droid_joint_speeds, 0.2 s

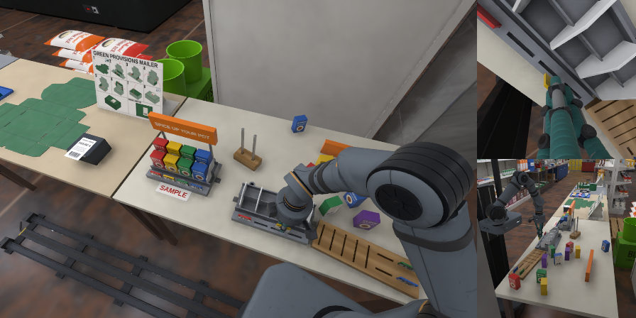R joints 47 -115 40 113 -9 32 -40, 298 206 80, 1 -1 -100, 98 19 0, 10. Torso joints 790. Base. Camera 2 207 815, 50 31 -81, 52 -85 0

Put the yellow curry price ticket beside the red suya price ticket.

[-0.52, 0.15, 0.22, -0.49, -0.09, 0.30, 0.23, 0.93, 0.000, 0.000, 0.000, 0.00]
